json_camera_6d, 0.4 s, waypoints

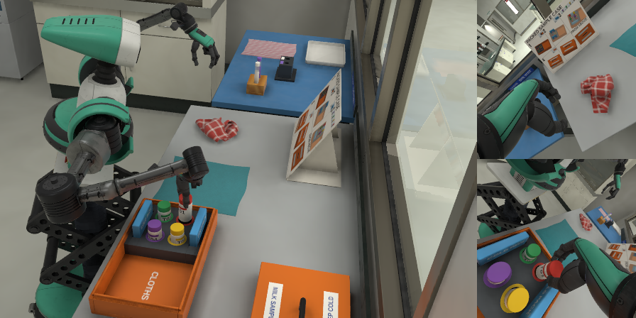R -153 112 1410, -5 83 56, -22 -56 80, 30, tips 15 22 124, 23 67 125, 7 68 126, -10 43 56, -22 42 51. L -137 -380 1972, -3 84 55, -97 -16 19, 46, tips 15 -16 124, 24 -77 125, 6 -77 125, -10 -41 66, -21 -39 60. Base. Camera 1014, 4 -83 -55
{"right": {"position": [-0.153, 0.112, 1.410], "rotation": [-0.973, 0.086, -0.213, -0.224, -0.558, 0.799], "gripper": 0.030, "thumb": [0.015, 0.022, 0.124], "index": [0.023, 0.067, 0.125], "middle": [0.007, 0.068, 0.126], "ring": [-0.010, 0.043, 0.056], "little": [-0.022, 0.042, 0.051]}, "left": {"position": [-0.137, -0.380, 1.972], "rotation": [-0.245, 0.526, -0.814, -0.969, -0.159, 0.188], "gripper": 0.046, "thumb": [0.015, -0.016, 0.124], "index": [0.024, -0.077, 0.125], "middle": [0.006, -0.077, 0.125], "ring": [-0.010, -0.041, 0.066], "little": [-0.021, -0.039, 0.060]}, "base": [0.000, 0.000, 0.000]}

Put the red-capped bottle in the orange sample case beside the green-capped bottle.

{"right": {"position": [-0.154, 0.112, 1.412], "rotation": [-0.974, 0.087, -0.211, -0.224, -0.542, 0.810], "gripper": 0.016, "thumb": [0.017, 0.045, 0.118], "index": [0.022, 0.056, 0.122], "middle": [0.006, 0.056, 0.121], "ring": [-0.011, 0.043, 0.055], "little": [-0.021, 0.041, 0.051]}, "left": {"position": [-0.137, -0.380, 1.972], "rotation": [-0.245, 0.526, -0.814, -0.969, -0.159, 0.188], "gripper": 0.046, "thumb": [0.015, -0.016, 0.124], "index": [0.024, -0.077, 0.125], "middle": [0.006, -0.077, 0.125], "ring": [-0.010, -0.041, 0.066], "little": [-0.021, -0.039, 0.059]}, "base": [0.000, 0.000, 0.000]}
